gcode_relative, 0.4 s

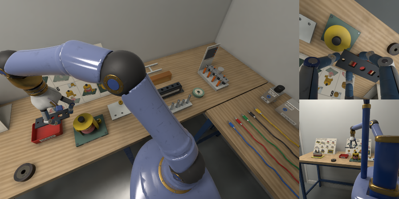R 366 426 184, -4 1 -100, -19 98 2, 50, tips 0 -31 146, 30 17 146, -29 17 146. Base. Head -14 54. Camera 10 134 666, 57 -14 -81, -24 -97 0

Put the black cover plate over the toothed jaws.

G91 G1 X0.0 Y0.0 Z0.0 A0.0 B0.0 C0.0 S35.4
M100 (base) -12.9 12.5 0.0
